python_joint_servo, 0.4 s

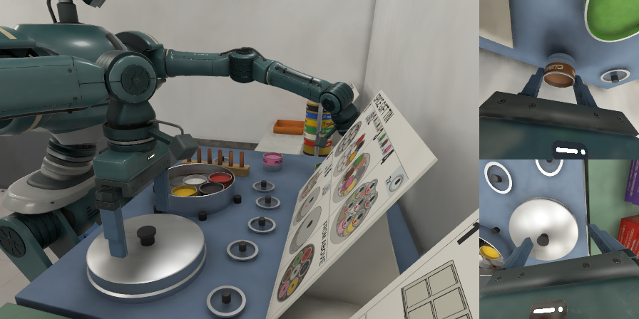R joints 103 73 -99 127 -84 91 -126, 348 -288 111, -1 0 -100, 0 -100 0, 110. L joints 90 15 -107 47 78 -56 -129, 721 178 51, 50 9 -86, -19 98 -1, 56. Torso joints 378. Base. Camera 587 -636 365, -24 90 -36, 97 26 0
right.servo_j([1.801, 1.273, -1.728, 2.223, -1.473, 1.582, -2.197])
right.gripper.move(0.110)
left.servo_j([1.578, 0.266, -1.868, 0.825, 1.368, -0.983, -2.246])
left.gripper.move(0.056)
torso.move(0.378)
base.move(0.000, 0.000, 0.000)

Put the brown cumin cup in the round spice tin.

left.servo_j([1.730, 0.190, -1.877, 0.759, 1.418, -1.212, -2.061])
left.gripper.move(0.046)
